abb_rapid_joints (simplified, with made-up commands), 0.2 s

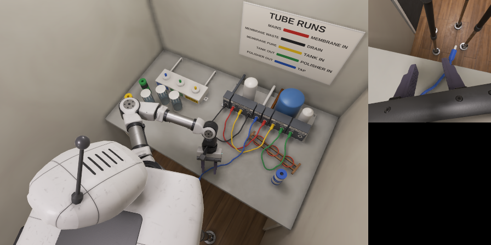R joints -37 92 103 135 62 75 87, 400 -170 908, -58 -3 -82, -4 100 0, 44. Torso joints 679. Base. Camera 105 -271 1993, 43 22 -87, 20 -97 -15
MoveAbsJ [-37.1,91.8,103.3,135.3,62.4,74.7,87.1], v10, fine, tool0;
g_MoveTo 44.4;
Set_torso [678.6];
Set_base [0.0,0.0,0.0];

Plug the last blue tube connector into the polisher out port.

MoveAbsJ [-35.7,91.9,105.1,137.8,63.6,81.7,98.2], v300, fine, tool0;
